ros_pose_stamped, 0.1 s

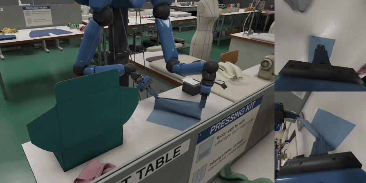R 348 -27 126, 69 38 -61, -12 -78 -62, 2. L 577 121 121, 6 -15 -99, 47 -87 16, 2. Base. Camera 1158 -789 724, -70 54 -46, 60 80 3
right_pose: {position: {x: 0.3479, y: -0.0269, z: 0.1257}, orientation: {x: -0.882, y: 0.173, z: -0.335, w: 0.283}}
right_gripper: {position: 0.0017}
left_pose: {position: {x: 0.5765, y: 0.1209, z: 0.1215}, orientation: {x: 0.966, y: 0.245, z: 0.013, w: 0.081}}
left_gripper: {position: 0.0017}
base: {forward: 0.0000, left: 0.0000, turn_left: 0.000}

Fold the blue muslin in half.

right_pose: {position: {x: 0.3555, y: -0.0465, z: 0.1145}, orientation: {x: -0.870, y: 0.227, z: -0.319, w: 0.301}}
right_gripper: {position: 0.0000}
left_pose: {position: {x: 0.5858, y: 0.1003, z: 0.1123}, orientation: {x: 0.969, y: 0.245, z: 0.013, w: 0.040}}
left_gripper: {position: 0.0000}
base: {forward: 0.0000, left: -0.0002, turn_left: 0.000}
